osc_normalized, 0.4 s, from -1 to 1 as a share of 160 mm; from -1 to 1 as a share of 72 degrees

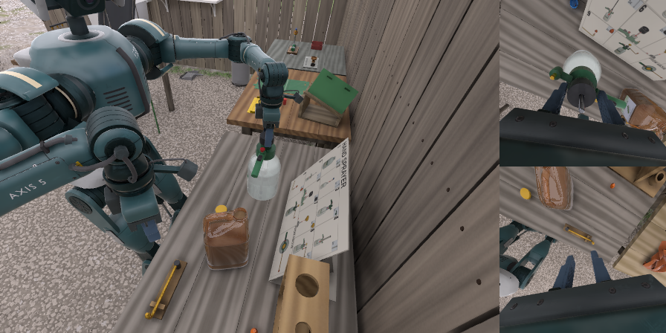R 360 -333 338, -1 0 -100, 64 -77 -1, 31. L 497 115 261, -1 -1 -100, 26 -96 0, 57. Base. Camera 594 -553 746, -16 72 -68, 97 25 3

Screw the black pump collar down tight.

[0.000, 0.000, 0.000, 0.000, 0.000, 0.000, 0.44, 0.000, 0.000, 0.000, 0.005, 0.005, 0.651, -0.03, 0.000, 0.000, 0.000]
